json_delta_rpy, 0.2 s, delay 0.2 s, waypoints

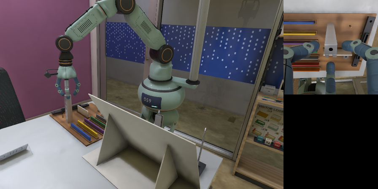R 477 -267 168, -1 0 -100, -64 -77 1, 46, tips 0 -31 146, 26 15 147, -27 15 147. Base. Camera 994 461 491, -82 -47 -34, -52 85 7

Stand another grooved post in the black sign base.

{"arm": {"position": {"x": -0.8, "y": -0.2, "z": -20.5}, "rotation": {"roll": 0.2, "pitch": -0.1, "yaw": -0.1}, "thumb": {"thumb_x": 0.0, "thumb_y": 0.3, "thumb_z": 0.7}, "index": {"index_x": 0.1, "index_y": 0.1, "index_z": -0.1}, "middle": {"middle_x": 0.1, "middle_y": 0.0, "middle_z": 0.1}}, "base": {"forward": -0.7, "left": -0.4, "turn_left": 0.0}}
